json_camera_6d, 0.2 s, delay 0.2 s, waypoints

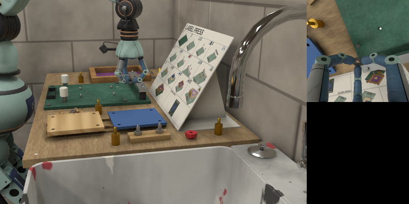R -82 -66 1234, -2 95 30, 60 -23 77, 17, tips 0 -17 132, 15 8 132, -14 8 132. Base. Camera 391, 1 -95 -30
{"arm": {"position": [-0.082, -0.066, 1.234], "rotation": [-0.800, -0.190, 0.570, 0.600, -0.229, 0.766], "gripper": 0.017, "thumb": [0.000, -0.017, 0.132], "index": [0.015, 0.008, 0.132], "middle": [-0.014, 0.008, 0.132]}, "base": [0.000, 0.000, 0.000]}

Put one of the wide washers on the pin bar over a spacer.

{"arm": {"position": [-0.049, -0.075, 1.255], "rotation": [-0.819, -0.183, 0.544, 0.574, -0.247, 0.781], "gripper": 0.002, "thumb": [0.000, -0.015, 0.131], "index": [0.010, 0.006, 0.129], "middle": [-0.009, 0.005, 0.130]}, "base": [0.000, 0.000, 0.000]}
